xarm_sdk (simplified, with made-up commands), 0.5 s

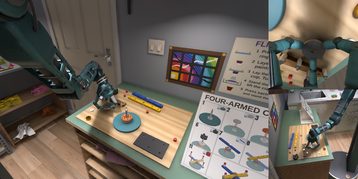R 387 287 34, 0 0 -100, -39 92 0, 48, tips 0 -32 138, 28 16 138, -28 16 138. Base. Camera 115 -361 547, 51 70 -50, 80 -59 -1
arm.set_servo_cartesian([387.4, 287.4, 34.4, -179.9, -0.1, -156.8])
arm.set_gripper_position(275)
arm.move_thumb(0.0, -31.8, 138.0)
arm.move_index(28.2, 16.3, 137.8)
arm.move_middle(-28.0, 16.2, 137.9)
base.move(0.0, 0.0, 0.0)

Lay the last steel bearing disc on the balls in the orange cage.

arm.set_servo_cartesian([406.0, 192.5, 104.2, -180.1, 0.0, -149.2])
arm.set_gripper_position(192)
arm.move_thumb(0.0, -27.5, 136.3)
arm.move_index(21.8, 12.6, 135.3)
arm.move_middle(-21.7, 12.6, 135.4)
